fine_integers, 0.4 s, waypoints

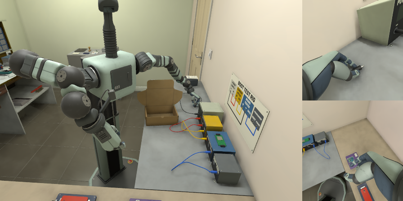R 484 -297 384, -37 65 -67, 81 -14 -57, 13, tips 12 22 104, 12 59 105, 5 36 62, -8 34 56. L 264 641 12, 23 -43 -87, -87 -49 2, 1, tips 13 -30 104, 14 -50 105, 6 -37 54, -9 -36 48. Base. Camera 866 -567 788, -59 64 -49, 73 68 1
48364,-29713,38418,-18993,-13044,-895,1333,1193,2163,10405,1239,5869,10476,487,3643,6198,-820,3375,5552,26412,64054,1225,24225,-14119,6177,144,1272,-2968,10388,1367,-5011,10458,581,-3732,5357,-858,-3584,4796,0,0,0

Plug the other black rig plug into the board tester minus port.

48279,-29719,38460,-18987,-13043,-896,1333,1193,2163,10405,1239,5869,10476,487,3643,6198,-820,3375,5552,26432,62923,6137,24347,-13552,6135,0,1274,-3281,10289,1388,-4615,10361,576,-3740,5380,-857,-3584,4747,8,8,-1
